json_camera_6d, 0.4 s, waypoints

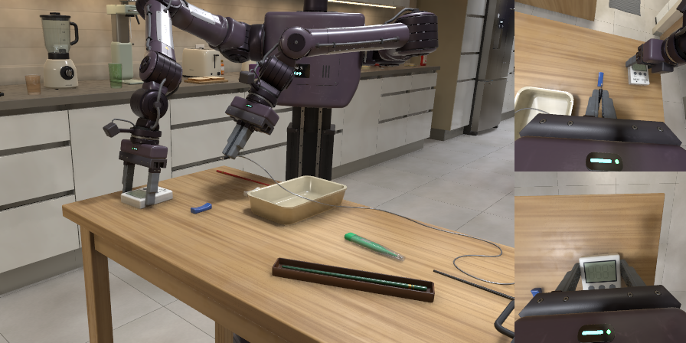R -269 54 1100, -14 98 12, -78 -19 60, 71. L -59 -43 1074, -49 86 -13, -73 -33 60, 6. Base. Camera 381, 2 -96 -27
{"right": {"position": [-0.269, 0.054, 1.100], "rotation": [-0.608, 0.007, -0.794, -0.781, -0.186, 0.596], "gripper": 0.071}, "left": {"position": [-0.059, -0.043, 1.074], "rotation": [-0.471, -0.388, -0.792, -0.731, -0.331, 0.597], "gripper": 0.006}, "base": [0.000, 0.000, 0.000]}

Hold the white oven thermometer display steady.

{"right": {"position": [-0.270, 0.056, 1.101], "rotation": [-0.608, 0.008, -0.794, -0.781, -0.187, 0.596], "gripper": 0.061}, "left": {"position": [-0.159, -0.005, 1.159], "rotation": [-0.390, -0.357, -0.849, -0.753, -0.406, 0.517], "gripper": 0.000}, "base": [0.000, 0.000, 0.000]}
